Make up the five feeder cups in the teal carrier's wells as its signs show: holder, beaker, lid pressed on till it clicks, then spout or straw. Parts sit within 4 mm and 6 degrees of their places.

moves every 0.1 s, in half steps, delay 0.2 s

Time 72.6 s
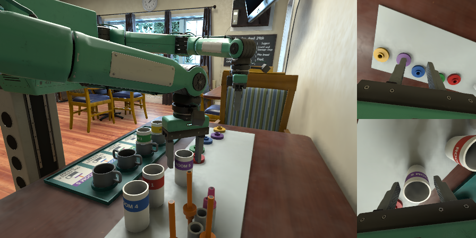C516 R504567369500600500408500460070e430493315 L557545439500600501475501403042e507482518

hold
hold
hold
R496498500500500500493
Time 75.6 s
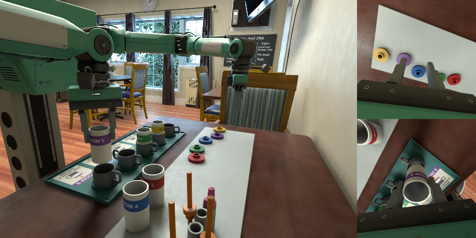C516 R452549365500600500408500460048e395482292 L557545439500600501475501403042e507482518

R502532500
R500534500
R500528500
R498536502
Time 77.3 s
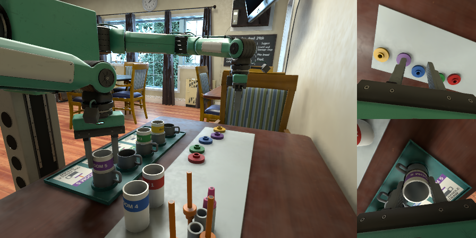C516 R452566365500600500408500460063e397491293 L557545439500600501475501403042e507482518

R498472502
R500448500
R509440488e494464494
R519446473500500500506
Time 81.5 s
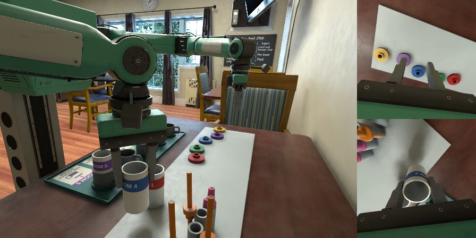C516 R480551332500600500408500460048e396483292 L557545439500600501475501403042e507482518

R483450549
R474472579
R469488596
R466496602
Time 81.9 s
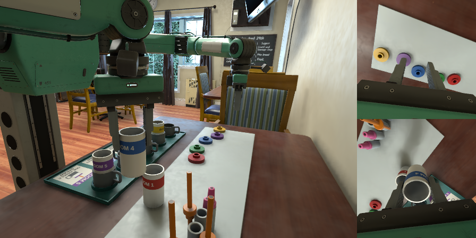C516 R476540342500600500408500460048e397477293 L557545439500600501475501403042e507482518

R464504602
R464508602
R466510602e553504527
R467514600e556502531
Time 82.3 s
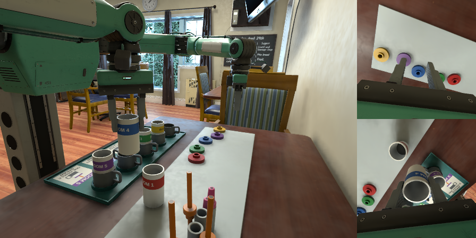C516 R469540364500600500408500460048e405478297 L557545439500600501475501403042e507482518

R469520594
R471526587
R479530559
R491530528
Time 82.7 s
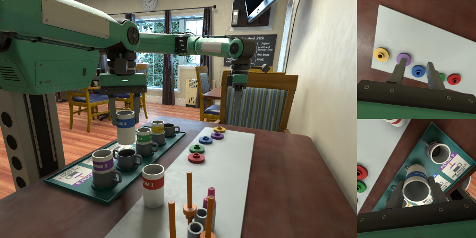C516 R463545384500600500408500460048e417479304 L557545439500600501475501403042e507482518

R496520508
hold
hold
hold
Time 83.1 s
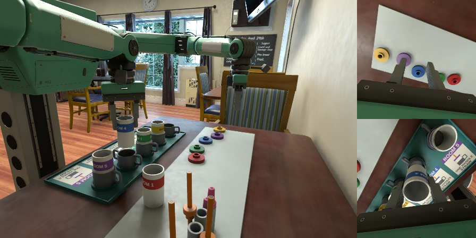C516 R462549388500600500408500460048e420482306 L557545439500600501475501403042e507482518

R498516500
R498532498
R498534498
R498528500
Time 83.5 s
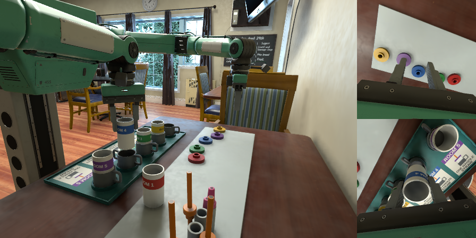C516 R462553388500600500408500460048e420484306 L557545439500600501475501403042e507482518

R498536500
R498546500
R498542500
R498532500
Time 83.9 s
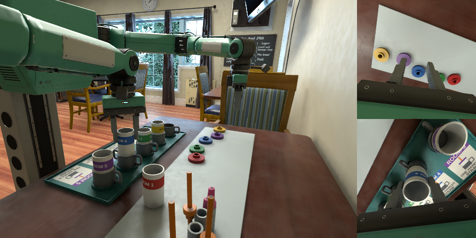C516 R462562388500600500408500460048e420489306 L557545439500600501475501403042e507482518

R498516500
hold
hold
R498498500500500500516
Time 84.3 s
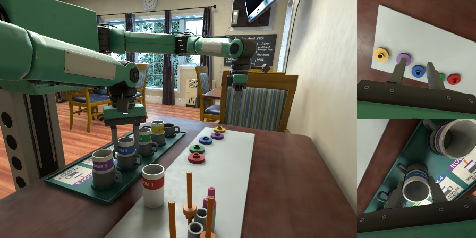C516 R462566388500600500408500460048e420492307 L557545439500600501475501403042e507482518

hold
hold
hold
R500494502
R498476502
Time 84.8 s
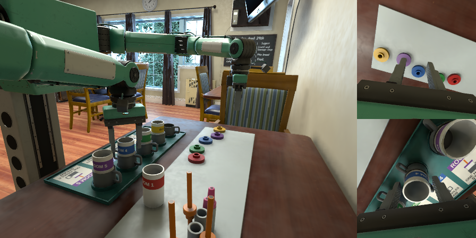C516 R462566388500600500408500460064e420492307 L557545439500600501475501403042e507482518

R498456500
R502444492e498464496
R509446482
R522460457
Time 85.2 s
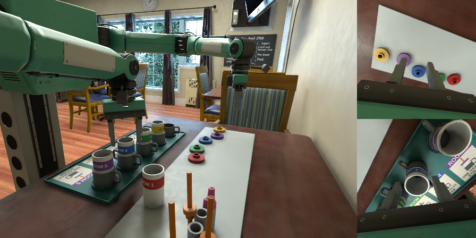C516 R462558387500600500408500460064e420487306 L557545439500600501475501403042e507482518

R538474432500500500506
R546484420
R548492418
R551496417
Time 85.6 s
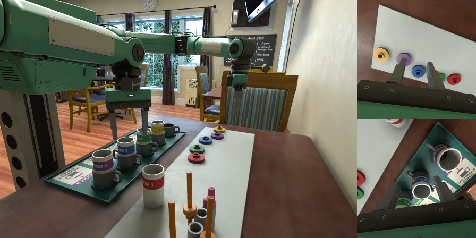C516 R470552375500600500408500460070e413483301 L557545439500600501475501403042e507482518

R551500417
R546506420
R544510426e496502498
R531518448e500504500
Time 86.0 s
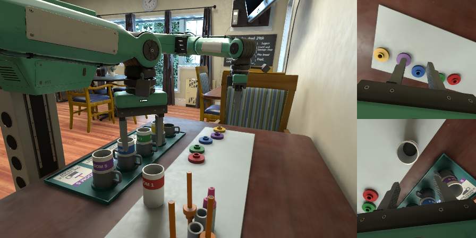C516 R481552356500600500408500460070e409483299 L557545439500600501475501403042e507482518

R518520471
R505514488
hold
R498498502
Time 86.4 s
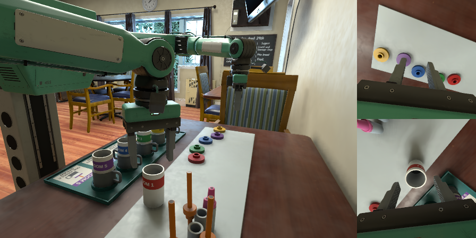C516 R486556348500600500408500460070e409484298 L557545439500600501475501403042e507482518

hold
hold
hold
R500524502
R502548502
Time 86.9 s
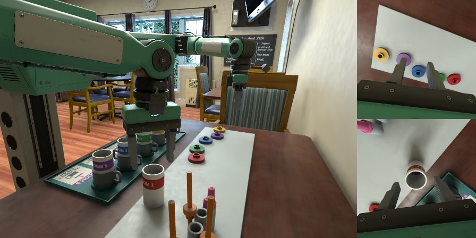C516 R486556348500600500408500460070e409484298 L557545439500600501475501403042e507482518

R500552502
R498540500
R498522500
hold
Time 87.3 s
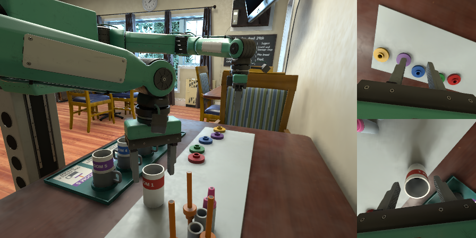C516 R486566349500600500408500460070e410489299 L557545439500600501475501403042e507482518

hold
R498498502500500500474
hold
hold
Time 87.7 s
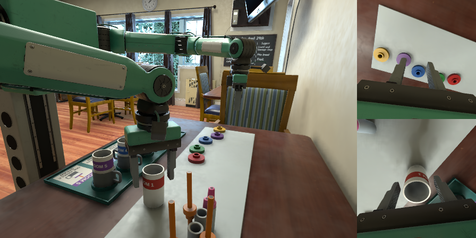C516 R486567349500600500408500460066e410489300 L557545439500600501475501403042e507482518

hold
R498498500500500500492
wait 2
R498472502
R498444502
R498422500
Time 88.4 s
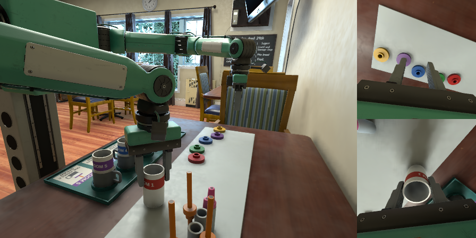C516 R486567349500600500408500460048e410489299 L557545439500600501475501403042e507482518

R498414504
R499426524e512464505
R499448550
R502464576
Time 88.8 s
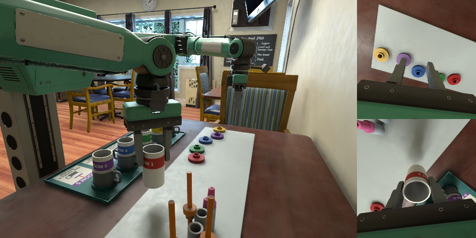C516 R486551349500600500408500460048e409481299 L557545439500600501475501403042e507482518

R503474594
R503478602
R502482604
R502486604
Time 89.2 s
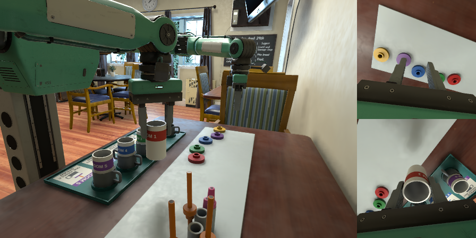C516 R487544367500600500408500460048e420478306 L557545439500600501475501403042e507482518

R503488602
R503488602e561490561
R502490604
R502492604
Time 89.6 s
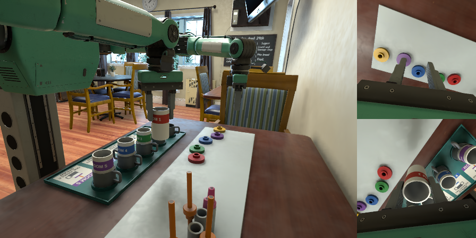C516 R488541389500600500408500460048e433477318 L557545439500600501475501403042e507482518

R502492604
R500496604
R500498604
R503500602
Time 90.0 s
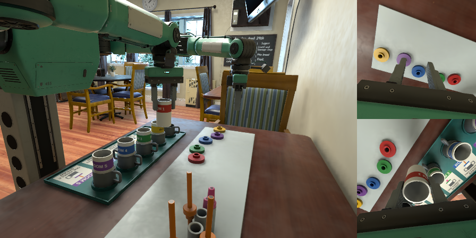C516 R489539412500600500408500460048e445476333 L557545439500600501475501403042e507482518

R503500600
R501504600
R501510600
R501520594
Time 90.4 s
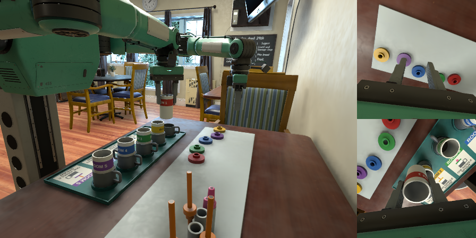C516 R490540435500600500408500460048e454477352 L557545439500600501475501403042e507482518

R501530584
R499534550
R499532520
R498520502
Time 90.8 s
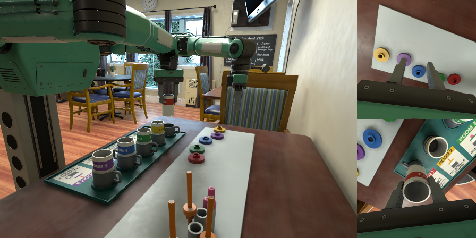C516 R491545454500600499408500460048e458481368 L557545439500600501475501403042e507482518

hold
hold
hold
hold
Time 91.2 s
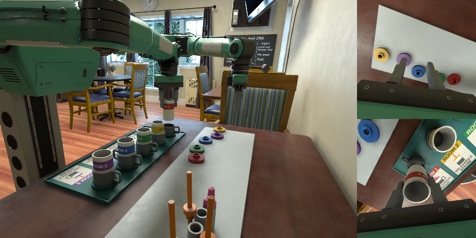C516 R491549455500600500408500460048e458483369 L557545439500600501475501403042e507482518

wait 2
R496498498
hold
R498498498
hold
R498500498
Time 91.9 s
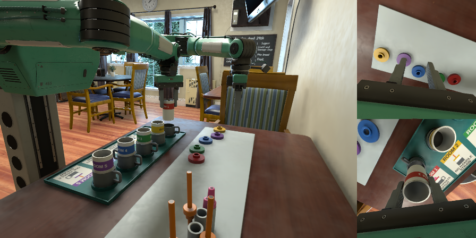C516 R491549455500600500408500460048e458483368 L557545439500600501475501403042e507482518

R498516498
R498530498
R498532500
R498530500
R498538498
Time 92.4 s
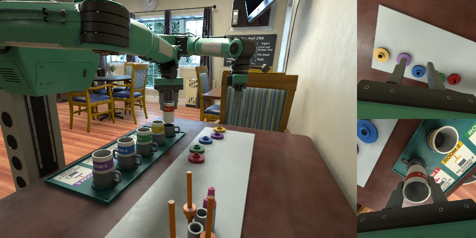C516 R491554455500600500408500460048e458485369 L557545439500600501475501403042e507482518

R498546498
R498544500
R498532500
R498514500
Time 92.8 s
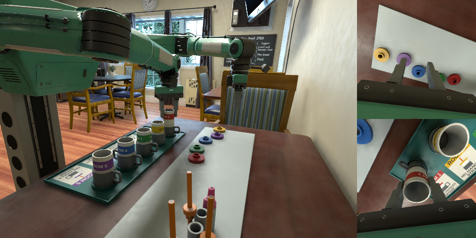C516 R491563455500600500408500460048e458491369 L557545439500600501475501403042e507482518

hold
hold
R496498498500500500515
hold
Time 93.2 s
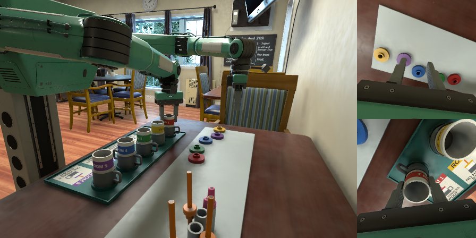C516 R491566455500600500408500460048e458492370 L557545439500600501475501403042e507482518

hold
R498498500
R498494500
R498472500
R498446496
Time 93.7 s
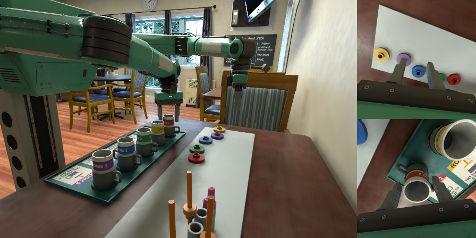C516 R491566455500600500408500460063e458492370 L557545439500600501475501403042e507482518

R499440480
R500446458500498500466
R504460426500496500500
R507468402500496500500
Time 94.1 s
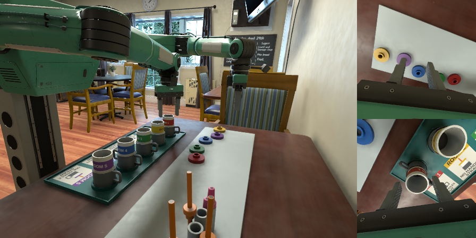C516 R491556452500600500408500460063e458485365 L557545439500600501475501403042e507482518

R508474390500496500500
R506476390500494500500
R506478392500494500500
R508478392500496500500 L494498498
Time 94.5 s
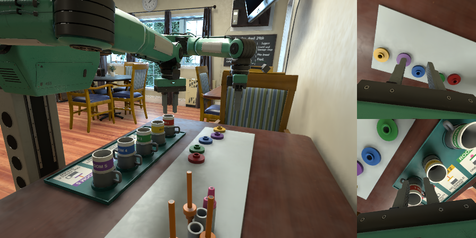C516 R493549431500600500410500457029e451481346 L557545439500600501475501403042e507482518

R508478390500496500500 L477498489
R508480390500496500500 L455498476
R506480390498496500500 L432502462e500496494
R508480390498496500500 L416504453
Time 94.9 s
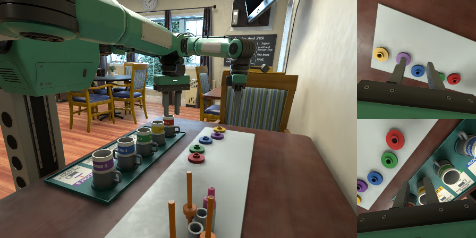C516 R495545408500600501411501454029e442479329 L554545438500600501475501403042e507483518

R508482392500494500500 L410506453
R508482390500494500500 L410512451
R508482390500496500500e456488456 L412518451
R508482392500496500500 L416526453
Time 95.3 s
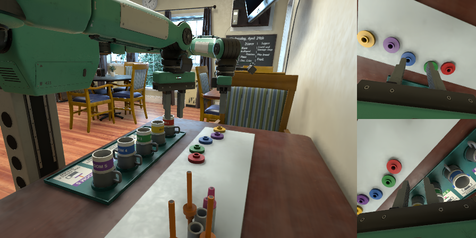C516 R497541384500600500413500450029e431477316 L537547428501600501475501403042e507483515

R508482390498496500500 L428540462
R508482392498496500500 L447554473
R510480392500496500500 L471570486
R508482394500496500500 L490578497
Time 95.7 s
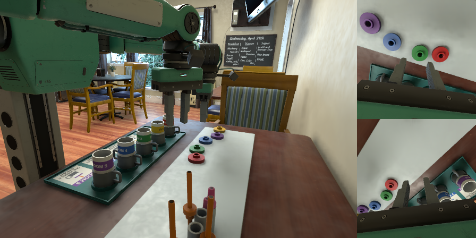C516 R500538360500600500415500447029e421475307 L520554419501600501475501403042e508487510

R508482394500496500500 L500568502
R508482394498494500500 L500548502e498522492
R508484394498494500500e481496489 L498522502
R505484398500496498500e486494491 L498504502
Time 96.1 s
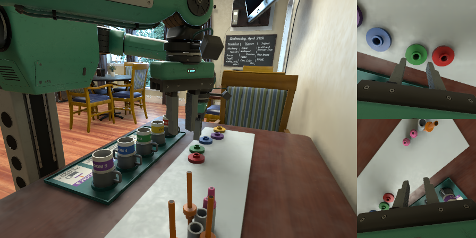C516 R502534336500600501417500445029e414475302 L519570417500600501475501403042e507494508

R504484420
R503490444498498500500
R503494474
R500496494
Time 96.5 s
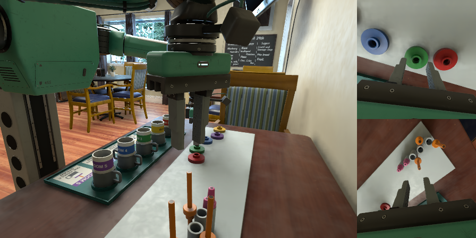C516 R503531316500600501418501442029e411474300 L518572417501600501475501403042e507495508

hold
hold
hold
hold
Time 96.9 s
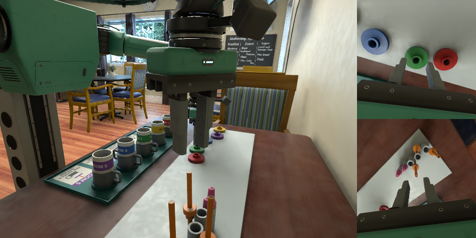C516 R504531314500600500419500442029e411473300 L518572417501600501475501403042e507495508

R500498504
R500498506
hold
hold
hold
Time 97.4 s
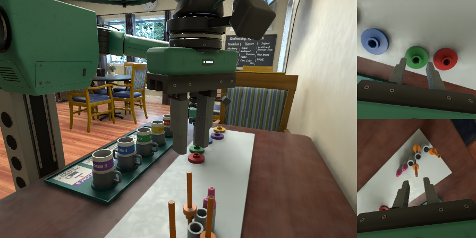C516 R504531315500600500419500442029e411473300 L518572417501600501475501403042e507495508

L498512502
L498524502
L498526502
L500520502
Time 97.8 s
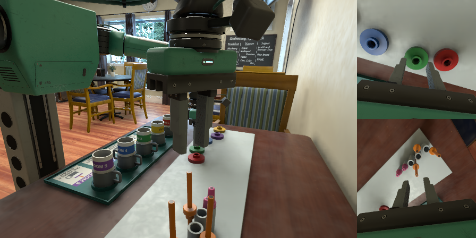C516 R504531315500600500419500442029e411474300 L518574418500600501475501403042e507496507

hold
L498502502
L498498502500498500474
hold
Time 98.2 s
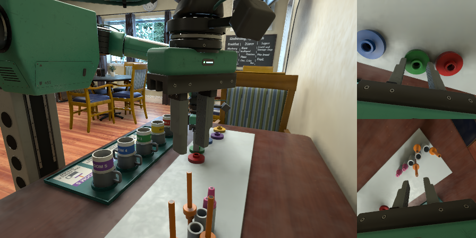C516 R504531315500600500419500442029e411474300 L518577418501600501475501403042e507498507

hold
hold
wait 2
L498472502500500500490
L498442502
